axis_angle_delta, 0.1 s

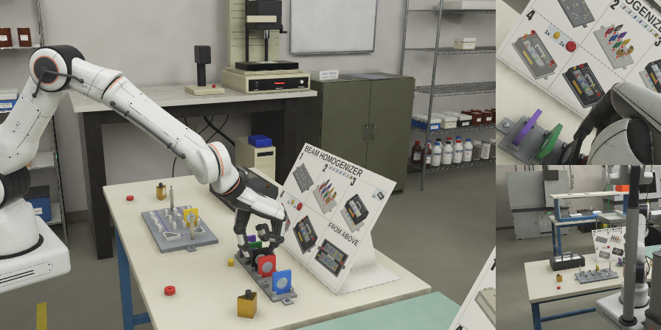R 566 -439 62, 1 0 -100, 97 -25 1, 22, tips 22 34 176, 21 95 178, 9 61 100, -14 57 90, -30 56 81. Camera -135 -1315 625, 58 76 -29, 80 -60 0

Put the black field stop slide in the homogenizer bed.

position: 0.0 0.0 2.2; rotation: -0.70 -0.71 -0.06 0.1; gripper: 0.8; thumb: 0.2 2.5 -0.7; index: 0.3 -2.4 -0.7; middle: 0.0 0.0 -0.4; ring: 0.0 0.0 -0.3; little: 0.0 0.1 -0.3
